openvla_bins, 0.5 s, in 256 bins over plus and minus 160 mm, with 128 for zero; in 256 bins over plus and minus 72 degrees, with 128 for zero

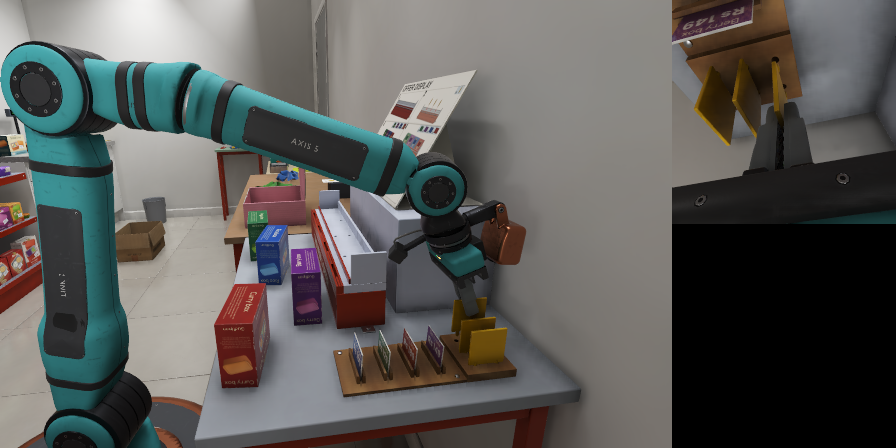R 223 137 631, 35 88 32, -14 -29 95, 3. Camera 399, -2 -96 -29

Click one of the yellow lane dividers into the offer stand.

83 56 123 128 128 128 0
